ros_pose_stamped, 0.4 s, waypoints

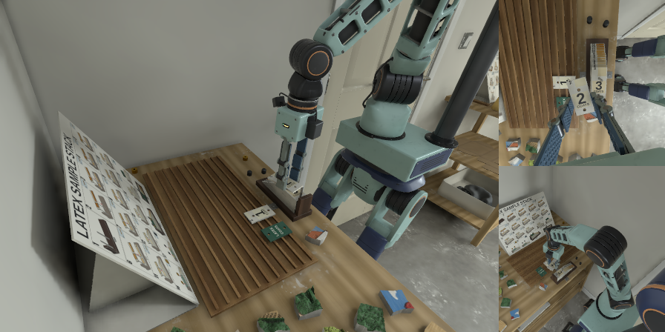R 426 40 134, 1 0 -100, -97 -24 -1, 41. Base. Camera 832 460 533, -47 -69 -55, -85 52 7
pose: {position: {x: 0.4259, y: 0.0402, z: 0.1344}, orientation: {x: -0.788, y: 0.615, z: -0.003, w: 0.004}}
gripper: {position: 0.0408}
base: {forward: 0.0000, left: 0.0000, turn_left: 0.000}

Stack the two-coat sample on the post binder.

pose: {position: {x: 0.3781, y: 0.0164, z: 0.1415}, orientation: {x: -0.701, y: 0.713, z: -0.004, w: -0.001}}
gripper: {position: 0.0320}
base: {forward: -0.0001, left: 0.0002, turn_left: 0.000}
